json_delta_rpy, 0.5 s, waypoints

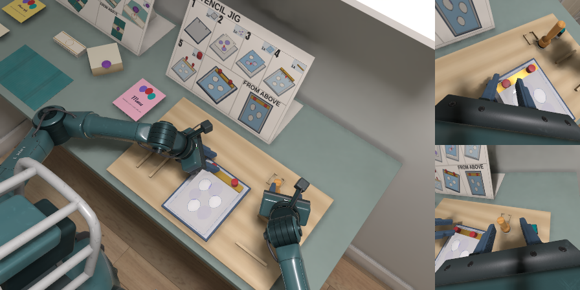R 525 -292 130, 73 23 -64, 29 -96 -1, 52. L 528 -79 71, 41 -47 -79, -76 -65 0, 36. Base. Camera 8 -358 1151, 46 24 -86, 52 -86 4

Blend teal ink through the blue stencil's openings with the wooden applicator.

{"right": {"position": {"x": 2.8, "y": 23.8, "z": -22.8}}, "left": {"position": {"x": -29.3, "y": 62.6, "z": 45.1}, "rotation": {"roll": -5.2, "pitch": -3.9, "yaw": -5.4}}, "base": {"forward": -0.2, "left": -0.1, "turn_left": 0.0}}
